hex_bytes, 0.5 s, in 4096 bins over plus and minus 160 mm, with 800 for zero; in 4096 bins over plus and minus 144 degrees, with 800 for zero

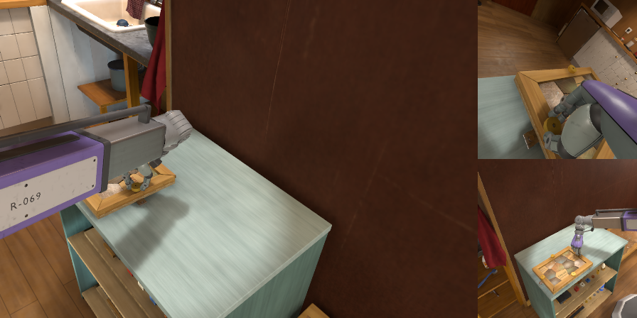R -219 669 767, 0 100 -1, -97 1 23, 21, tips 15 27 122, 24 62 123, 6 63 124, -9 31 76, -18 32 68. Base. Camera 719, 6 58 81, 100 -10 0

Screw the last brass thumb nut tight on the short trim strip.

7EF7F28047FF800B66F098008008008008008008008008008047EC7B68087F27AE800800800
